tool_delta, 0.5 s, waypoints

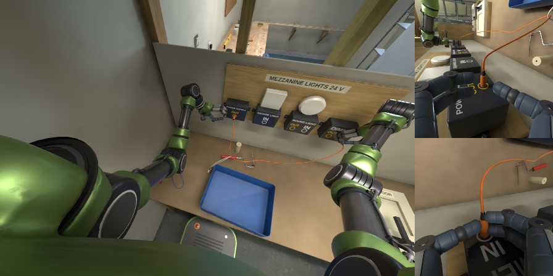R 686 588 395, -31 94 16, -91 -34 24, 5, tips 0 -12 128, 12 9 130, -12 11 131. L 98 566 550, 92 34 -21, -31 94 16, 24, tips 0 21 130, 12 -20 131, -12 -20 131. Base. Camera 943, 0 81 58, 100 0 0

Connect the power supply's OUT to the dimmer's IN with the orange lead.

R492500501499501499495t500502499i500498499m500495497 L499500500500500500501t500500500i500500500m500500500 B499501500
